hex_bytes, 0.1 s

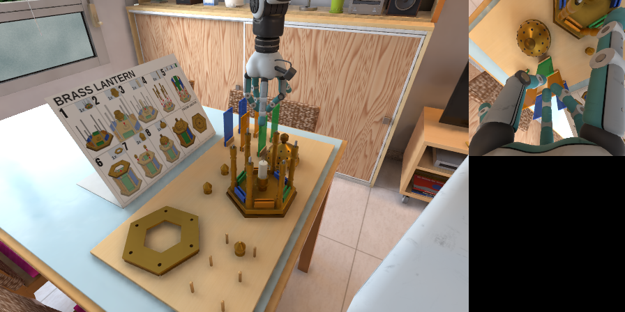R 77 314 679, 0 100 -1, -90 0 43, 13, tips 0 -14 146, 109 -36 132, 8 11 146, -9 12 145, -113 -37 129. Camera 488, -1 58 82, 100 1 0

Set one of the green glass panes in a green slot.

7F6808862800800800E798008008007FC800812800800800800800800800800800
